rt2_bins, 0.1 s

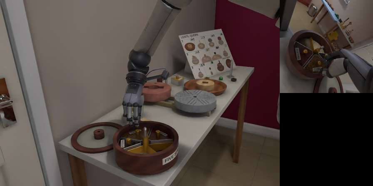R 486 -109 83, 0 1 -100, -23 97 1, 20, tips 13 23 105, 20 56 106, 5 55 105, -8 34 56. Base. Camera 130 413 418, 51 -78 -36, -85 -53 -5

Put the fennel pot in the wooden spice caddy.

0 141 112 128 128 128 104 192 128 128 128 128 128 128 128 128 128 128 128 128 128 128 128
